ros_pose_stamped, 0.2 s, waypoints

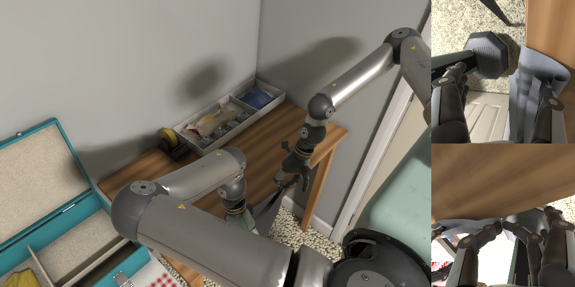R 419 -153 47, 11 27 -96, -36 -89 -29, 0, tips 0 -11 144, 23 78 145, 0 6 144, -23 78 145. L 380 102 35, -23 4 -97, 96 -15 -24, 126, tips 0 76 145, 23 -72 147, 0 -72 147, -23 -73 147. Base. Camera 96 459 886, 53 -49 -69, -70 -71 -3
right_pose: {position: {x: 0.4194, y: -0.1527, z: 0.0467}, orientation: {x: -0.971, y: 0.190, z: -0.028, w: 0.143}}
right_gripper: {position: 0.0000}
right_thumb: {thumb_x: 0.0000, thumb_y: -0.0111, thumb_z: 0.1440}
right_index: {index_x: 0.0230, index_y: 0.0775, index_z: 0.1453}
right_middle: {middle_x: 0.0000, middle_y: 0.0056, middle_z: 0.1443}
right_ring: {ring_x: -0.0230, ring_y: 0.0779, ring_z: 0.1448}
left_pose: {position: {x: 0.3800, y: 0.1018, z: 0.0345}, orientation: {x: -0.755, y: -0.644, z: 0.076, w: 0.093}}
left_gripper: {position: 0.1261}
left_thumb: {thumb_x: 0.0000, thumb_y: 0.0756, thumb_z: 0.1450}
left_index: {index_x: 0.0230, index_y: -0.0723, index_z: 0.1469}
left_middle: {middle_x: 0.0000, middle_y: -0.0725, middle_z: 0.1467}
left_ring: {ring_x: -0.0230, ring_y: -0.0728, ring_z: 0.1468}
base: {forward: 0.0000, left: 0.0000, turn_left: 0.000}

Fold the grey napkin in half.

right_pose: {position: {x: 0.4193, y: -0.1533, z: 0.0467}, orientation: {x: -0.971, y: 0.187, z: -0.026, w: 0.145}}
right_thumb: {thumb_x: 0.0000, thumb_y: -0.0029, thumb_z: 0.1404}
right_index: {index_x: 0.0230, index_y: 0.0774, index_z: 0.1454}
right_middle: {middle_x: 0.0000, middle_y: -0.0043, middle_z: 0.1400}
left_pose: {position: {x: 0.3736, y: 0.1038, z: 0.0329}, orientation: {x: -0.751, y: -0.648, z: 0.080, w: 0.096}}
left_thumb: {thumb_x: 0.0000, thumb_y: 0.0726, thumb_z: 0.1450}
left_index: {index_x: 0.0230, index_y: -0.0722, index_z: 0.1470}
left_middle: {middle_x: 0.0000, middle_y: -0.0728, middle_z: 0.1467}
left_ring: {ring_x: -0.0230, ring_y: -0.0727, ring_z: 0.1469}
base: {forward: 0.0000, left: -0.0002, turn_left: 0.000}
